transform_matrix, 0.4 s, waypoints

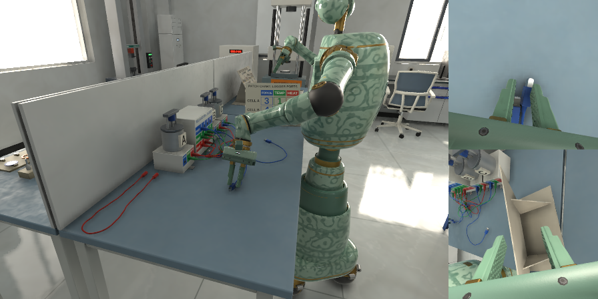R 352 -459 314, 35 55 -75, 26 -83 -49, 50. L 349 528 30, 7 41 -91, 99 -14 1, 22. Base. Camera 148 1287 499, 27 -87 -40, -95 -30 1
right matrix: 0.900 0.257 0.353 0.352 0.020 -0.832 0.554 -0.459 0.436 -0.492 -0.754 0.314; gripper: 0.050
left matrix: 0.120 0.990 0.067 0.349 0.899 -0.137 0.415 0.528 0.420 0.011 -0.907 0.030; gripper: 0.022
base: 0.000 0.000 0.000

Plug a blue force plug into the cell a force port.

right matrix: 0.900 0.256 0.352 0.352 0.020 -0.832 0.554 -0.458 0.435 -0.492 -0.754 0.314
left matrix: 0.121 0.990 0.065 0.360 0.902 -0.137 0.410 0.526 0.415 0.009 -0.910 0.024
